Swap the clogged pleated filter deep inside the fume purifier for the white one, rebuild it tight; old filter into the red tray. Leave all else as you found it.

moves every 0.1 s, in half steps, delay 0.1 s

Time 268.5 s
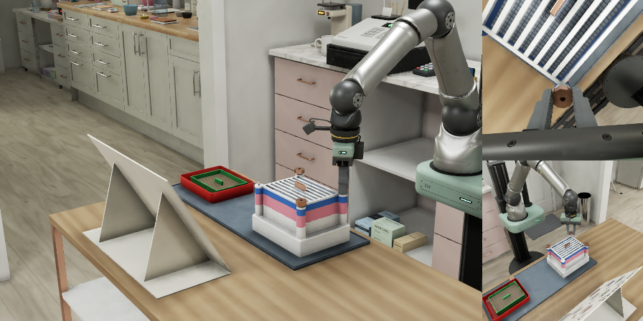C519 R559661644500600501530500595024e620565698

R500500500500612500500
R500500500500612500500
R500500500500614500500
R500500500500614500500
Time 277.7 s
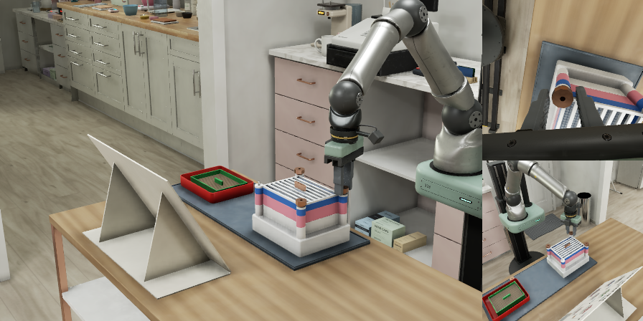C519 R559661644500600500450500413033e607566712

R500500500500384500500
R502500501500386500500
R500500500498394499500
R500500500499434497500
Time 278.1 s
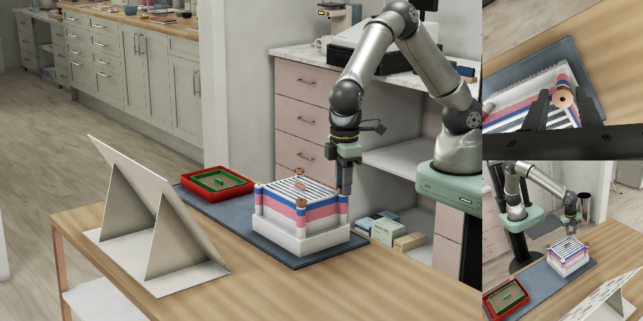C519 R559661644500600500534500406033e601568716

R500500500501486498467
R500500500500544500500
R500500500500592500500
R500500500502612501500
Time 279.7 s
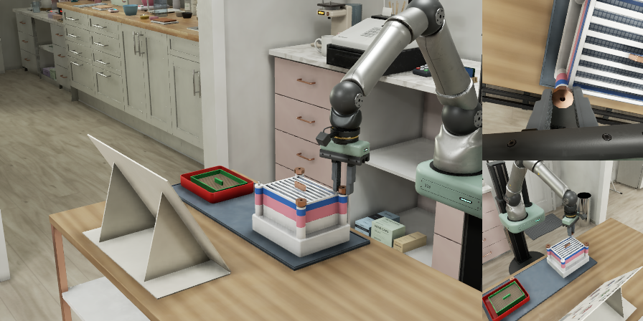C519 R559661644499600500427499569025e615565704

R500500500500616500500
R500500500501616498500
R500500500501614498500
R500500500500614500500
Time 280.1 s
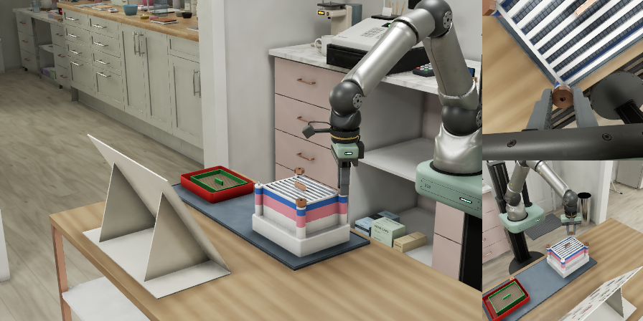C519 R559661644500600500506500600025e619565699

R500500500502614501500
R500500500502616501500
R500500500502616501500
R500500500502614501500
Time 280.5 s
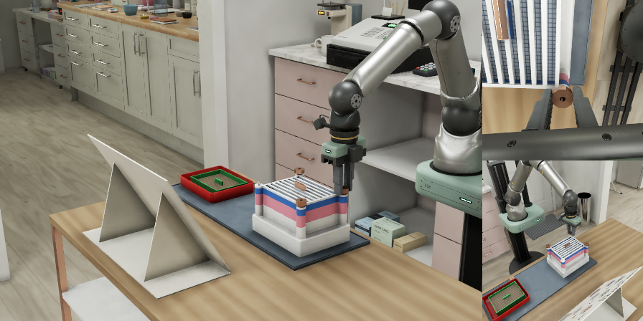C519 R559661644500600500581499559025e623566695

R500500500502614501500
R500500500500614500500
R500500500500606500500
R500500500500566500500
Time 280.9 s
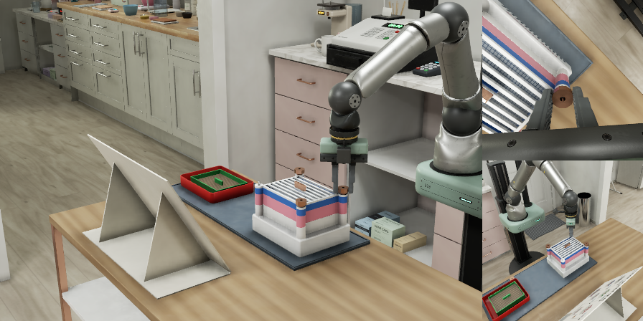C519 R559661644501600500597499477025e627567690

R500500500500524500500
hold
hold
R500500500500450500510
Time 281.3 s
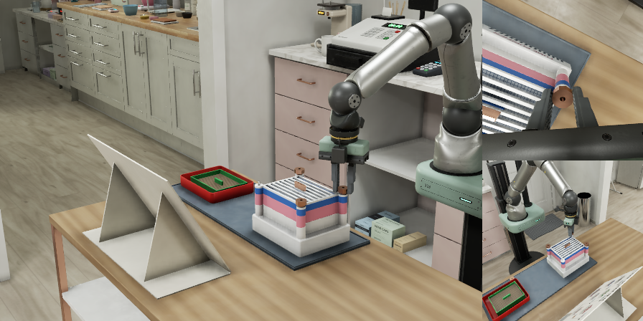C519 R559661644501600500591499458025e629568689

R500500500500400500508
R499500502500384500500
R500500500500384500500
R500500500500384500500
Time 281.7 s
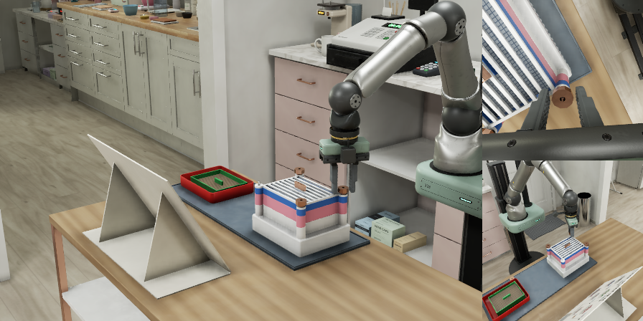C519 R559661644500600500596499526033e626567692

R500498500500384500500
R500500500500384500500
R500500500500384500500
R500500500500384500500
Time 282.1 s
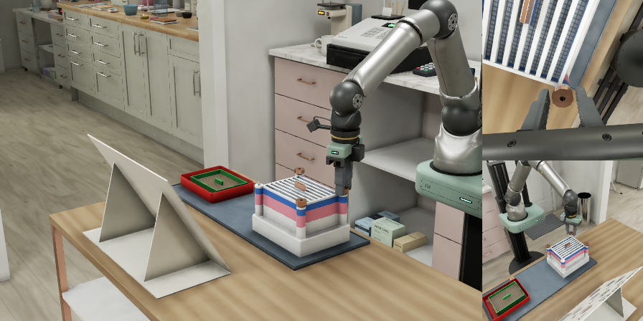C519 R559661644500600501540500591033e622565697

R499500502500384500500
R499500502501384498500
R500500500501384498500
R501500498500384500500
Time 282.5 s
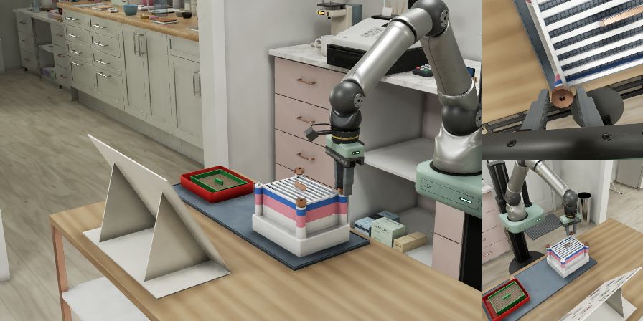C519 R559661644500600500455499589033e618565701

R500500500500384500500
R500500500500384500500
R500500500500384500500
R500500500500384500500
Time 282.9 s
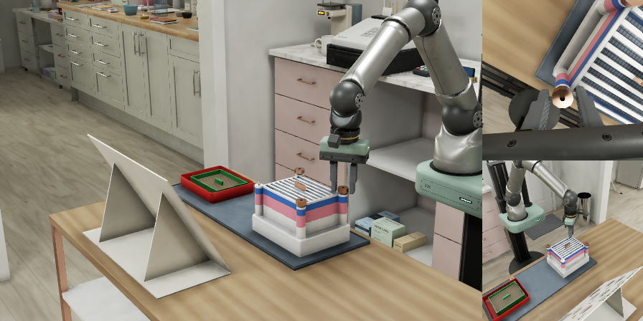C519 R559661644499600500402499521033e613565705

R500500500500392500500
R500500500500432500500
R500500500500476500467
hold
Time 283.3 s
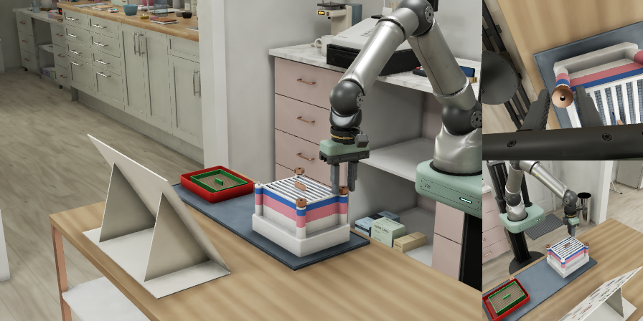C519 R559661644499600500409499459033e610565709

hold
hold
R500500500500508500500
R500500500500546500500
R500502500500588500500
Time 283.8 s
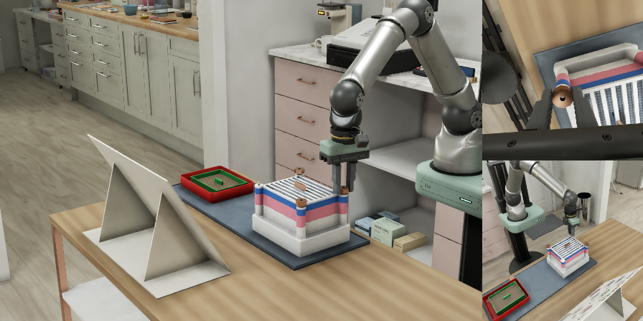C519 R559661644499600500408499461025e610565709

R500502500500604500500
R500502500500608500500
R500502500500608500500
R500502500500608500500
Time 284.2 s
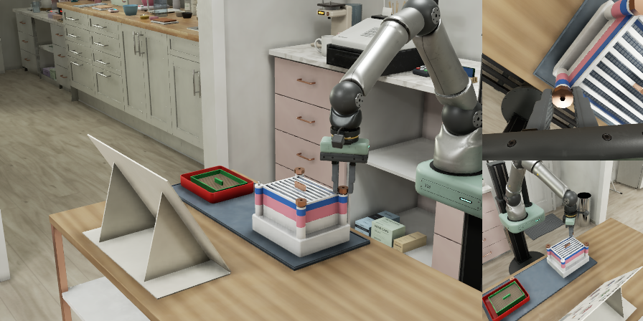C519 R559661644499600500405499532025e613565705

R500502500500608500500
R500502500500608500500
R500502500500608500500
R500502500500608500500
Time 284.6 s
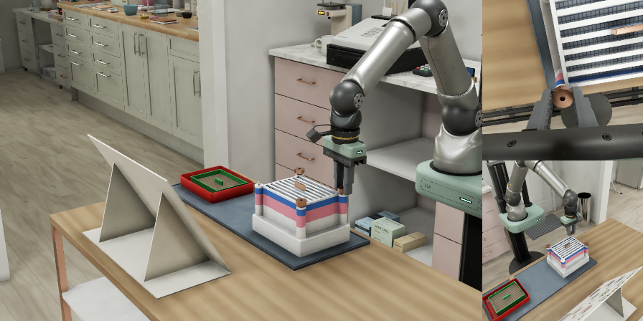C519 R559661644499600500459500591025e617565701

R500502500500608500500
R500502500500610500500
R500502500500608500500
R500502500500604500500
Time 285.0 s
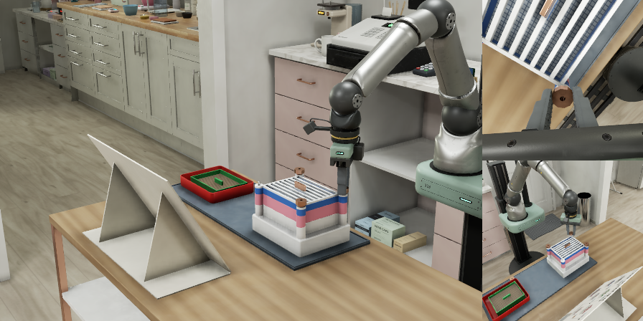C519 R559661644500600500540500592025e621565697

R500502500500580500500
R500500500502552501500
R500500500502534501500
R500500500500526500500
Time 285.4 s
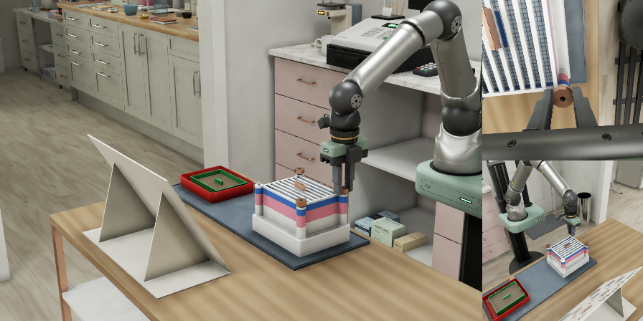C519 R559661644500600500585500553024e624566694

hold
R500500500500506500500
hold
hold
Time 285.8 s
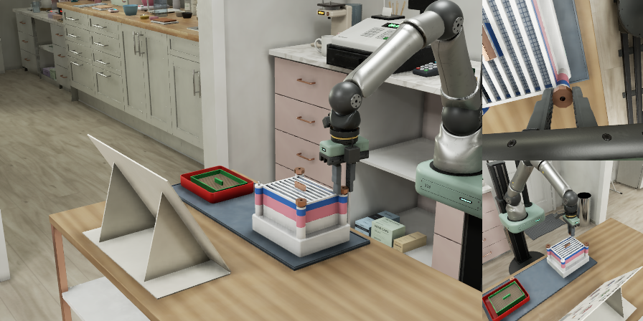C519 R559661644500600500591500542024e624566693

R500500500500500500514
hold
hold
hold
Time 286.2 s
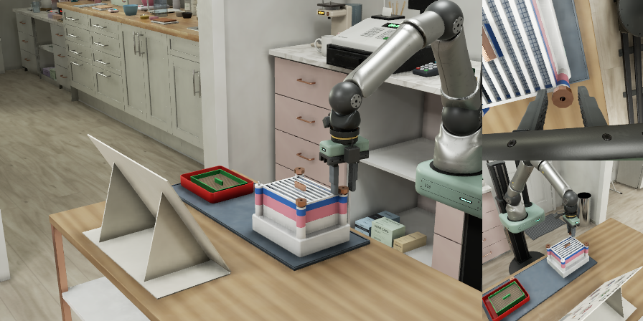C519 R559661644500600500591500542038e624566693

R500498500
R500478500
R499460502500498500500
R492458516500490500500
R480468533500480500500
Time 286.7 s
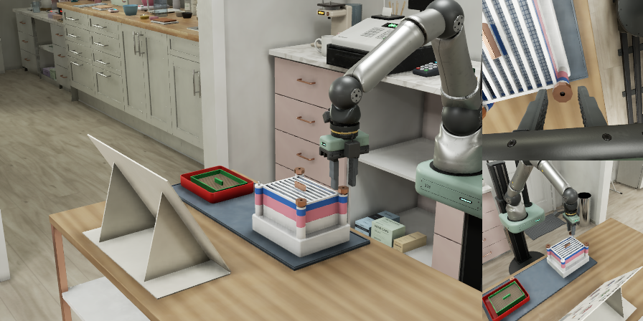C519 R559657644500600500590500543038e625565695

R466476558500470500500
R452486579500460500500
R446494592500456500500
R445500593500454500500
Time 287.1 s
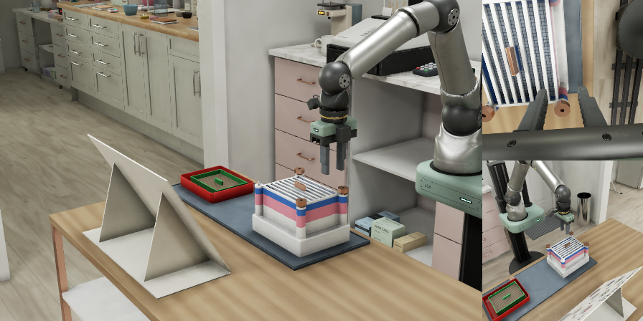C519 R551651656500600500579500562038e623562702

R446504592500454500500
R445508593500454500500
R448512592502454501500
R448516592502454501500
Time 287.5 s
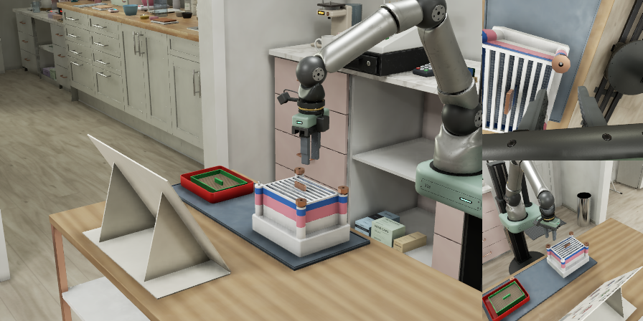C519 R539652677500600500553500585038e617561710

R446520592500454500500
R446522592500454500500
R447526590500454500500
R449530588500454500500
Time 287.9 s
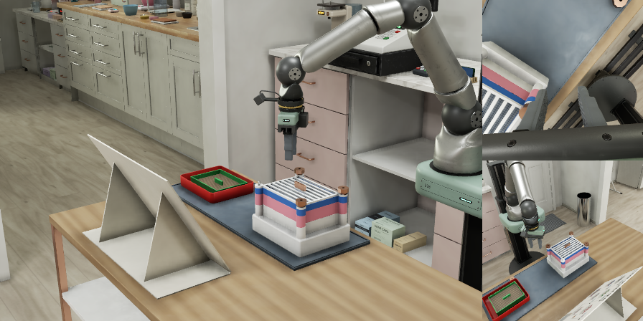C519 R528656697500600500520500598038e609563717

R450536586500454500500
R451542583500454500500
R452552581500454500500
R455560576500454500500
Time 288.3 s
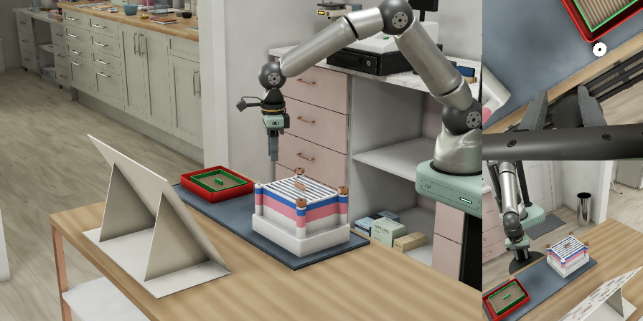C519 R517664716500600500485500599038e598568725

R464572564502454501500
R471578549501456503500
R483568530499466502500
R493550515500476500500
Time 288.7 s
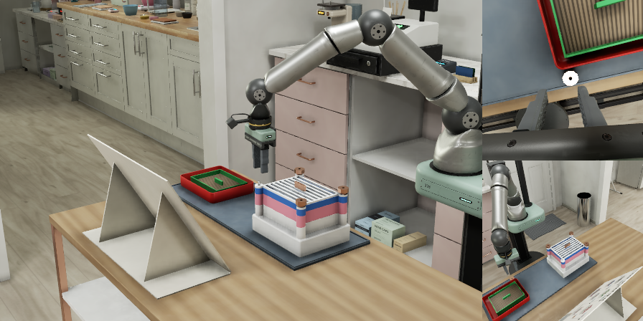C519 R508679730500600501453499588038e587577732

R499526502500488500500
hold
hold
R500500500
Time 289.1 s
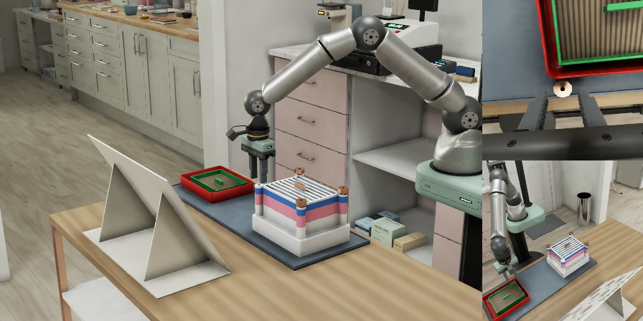C519 R507686732500600500443500582038e584580734

R500502500
R500516500
R500530500500498500500
R500534500
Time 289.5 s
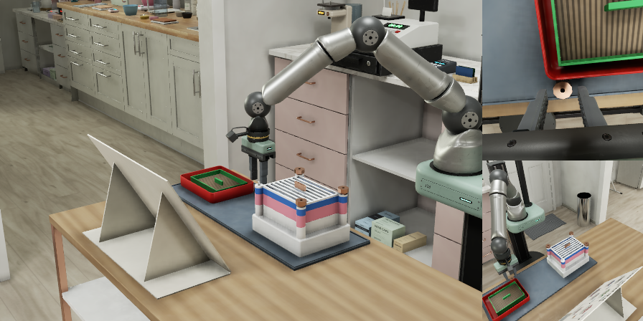C519 R507689732500600500443500582038e584581734

R500526500
R500514500
hold
hold
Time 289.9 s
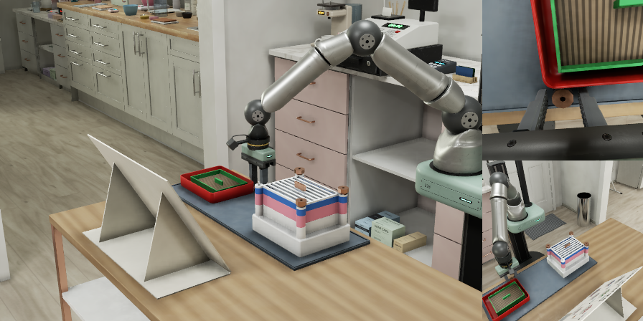C519 R507693732500600500442500582038e582583734

R500500500500500500462
hold
hold
hold
R500496500
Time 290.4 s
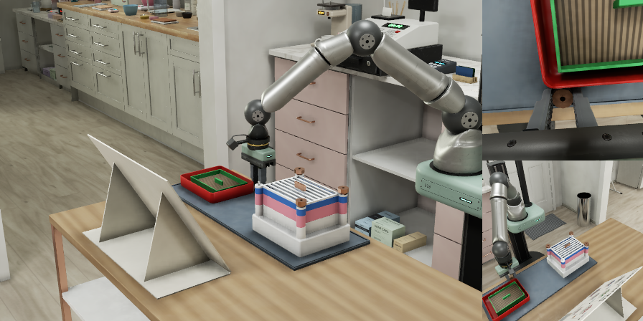C519 R507693732500600500442500582024e582583734

R500474500
R500448500500498500500
R499438496500490500500
R498438487500476500500
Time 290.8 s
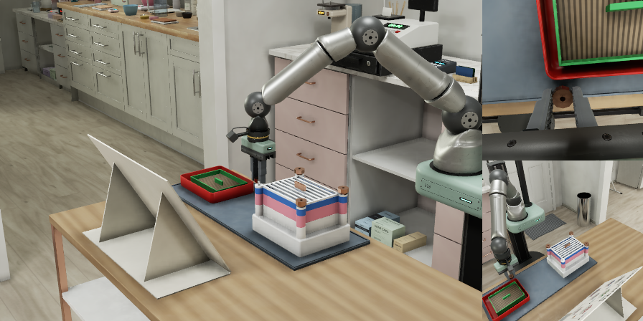C519 R507686732499600500441500581024e584580734

R499442460500444500500
R500446430500414500500
R500452411500398500500
R501454403500392500500
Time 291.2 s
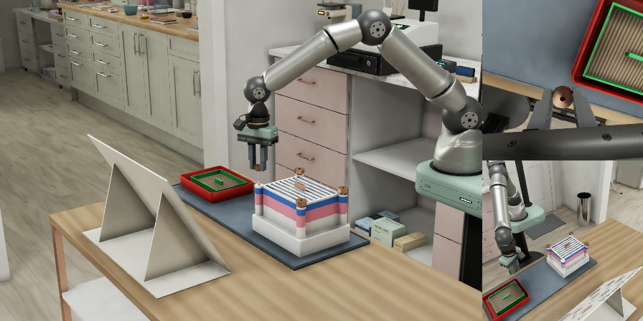C519 R507673721499600500410499543024e588576734

R500458399500390500500
R501462397500388500500
R501466397500388500500
R501464397498388499500
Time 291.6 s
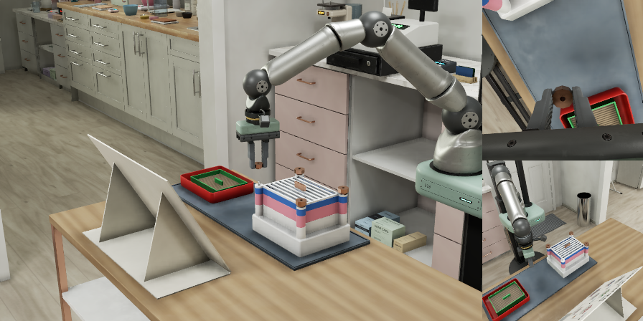C519 R507664699500600500408500461024e588577731

R501466397498390499500
R501468397500390500500
R501470397500390500500
R500472401500396500500
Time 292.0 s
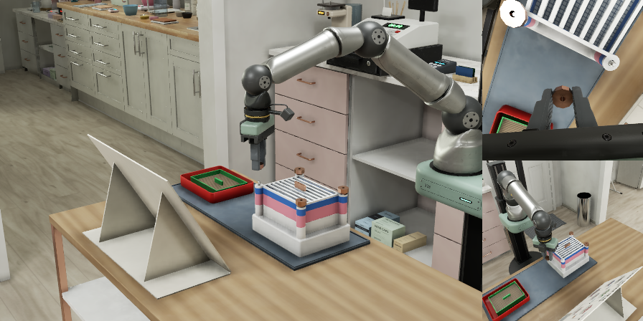C519 R508656676500600500469500405024e584583725

R499478422498416499500
R502484444498440499500
R501492473499468502500
R499498491499490502500
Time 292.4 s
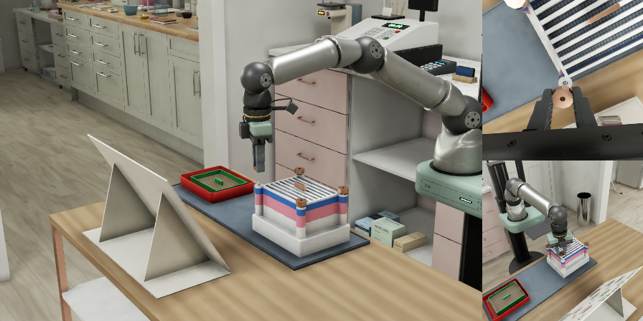C519 R508652660501600500524499403024e580591715

hold
R500500500
R500502500
R500514500
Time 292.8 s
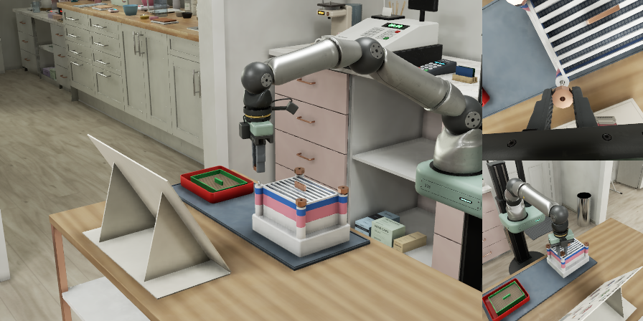C519 R508652660500600499526499403024e580592714

R500530500
R500532500
R500526500
R500522500
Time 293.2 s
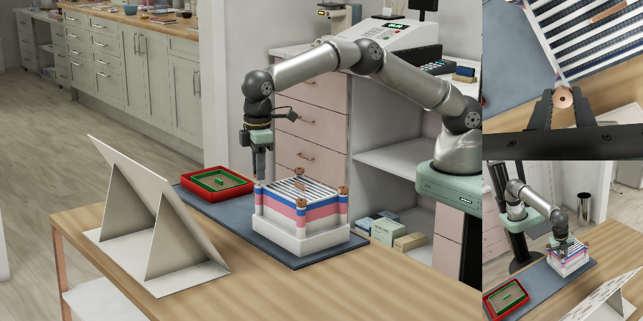C519 R508658660500600499526499403024e579593715

R500520500
hold
R500502500500506500500
R500502500500548500500
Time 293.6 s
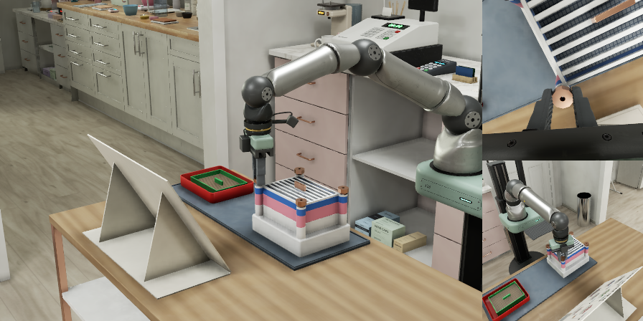C519 R508660660500600500525500403024e579593715

R500504500500592500500
R500504500500612500500
R500504500500614500500
R500504500500616500500
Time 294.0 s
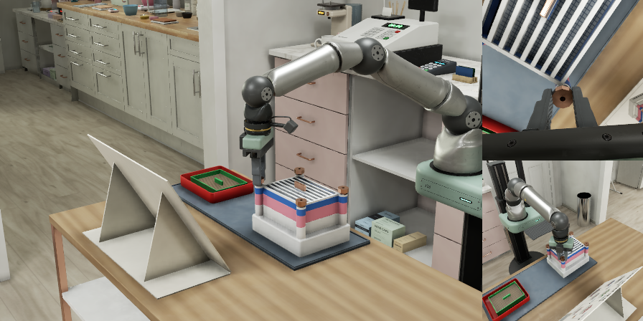C519 R508660660500600499459499409024e580592713

R500504500500616500500
R500504500500616500500
R500504500500616500500
R500504500500614500500
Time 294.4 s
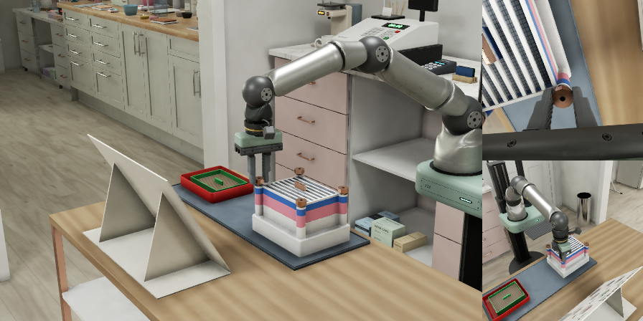C519 R508660660499600499404499473024e583590709

R500504500500616500500
R500504500500616500500
R500504500500616500500
R500504500500616500500
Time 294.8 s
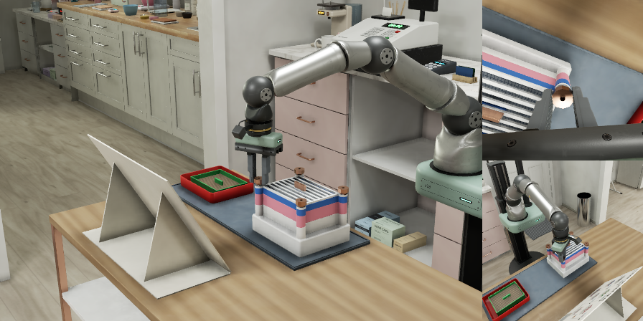C519 R508660660499600500418499557024e585590706

R500504500500614500500
R500504500500616500500
R500504500500616500500
R500504500500616500500
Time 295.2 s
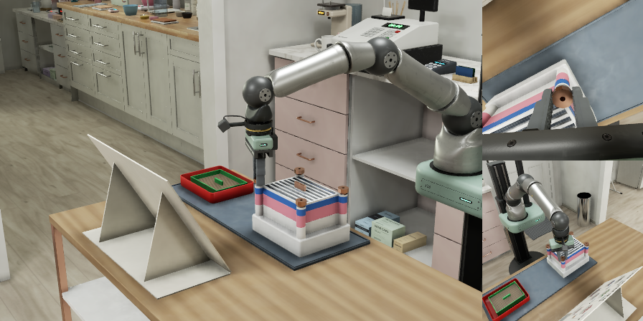C519 R508661660499600500491500600024e587590702

R500504500500614500500
R500504500500614500500
R500504500500616500500
R500504500500616500500
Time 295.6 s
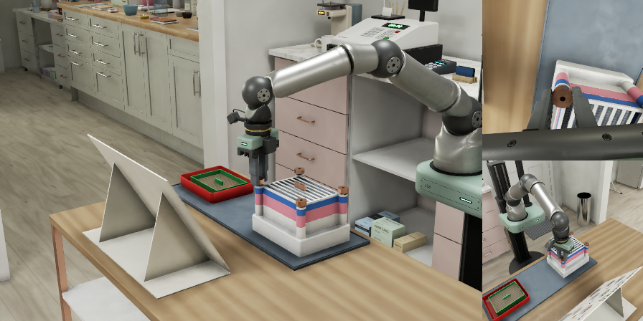C519 R508661660500600501570500571024e589591698

R500504500500616500500
R500504500500616500500
R500502500500616500500
R500500500500616500500
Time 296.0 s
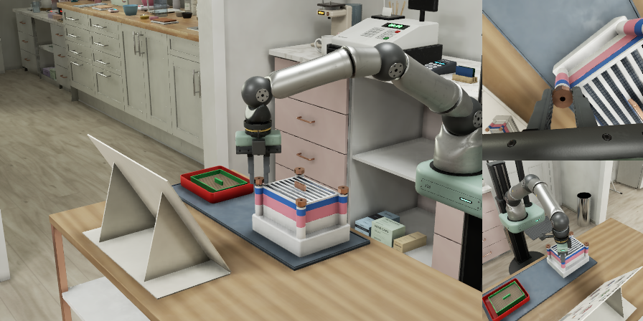C519 R508661660500600500600500491024e590592694

R500496500500608500500
R500496500500566500500
R500496500500522500500
hold
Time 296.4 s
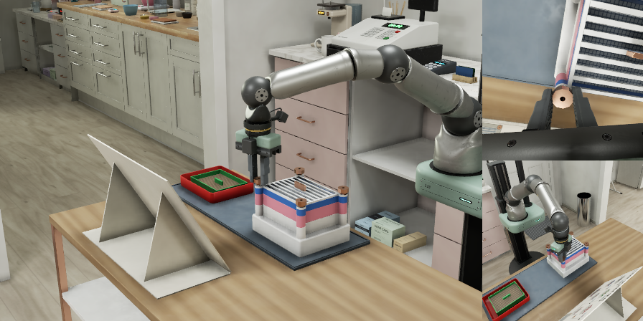C519 R508661660501600500576500435024e592593691

R500496500500500500500
R500496500500492500510
R500498500500452500509
R500500500500410500500
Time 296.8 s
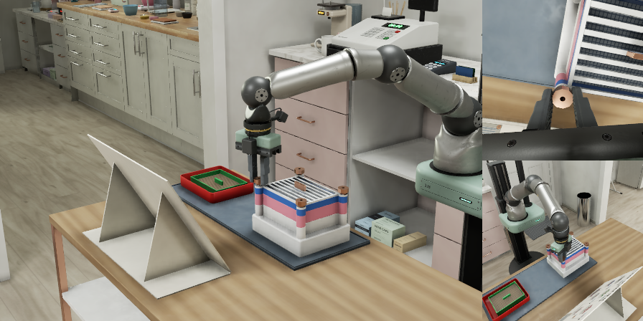C519 R508660660501600500580500440034e592593691

R500504500500392500500
R500502500500388500500
R500500500500386500500
R500500500500386500500
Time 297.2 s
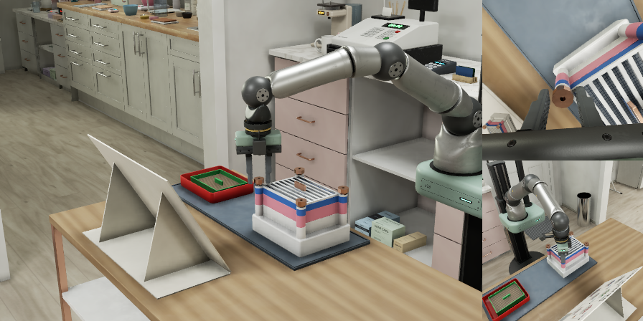C519 R508660660500600500598500518033e590592694

R500500500501386498500
R500500500501386498500
R500502500500388500500
R502500501500388500500
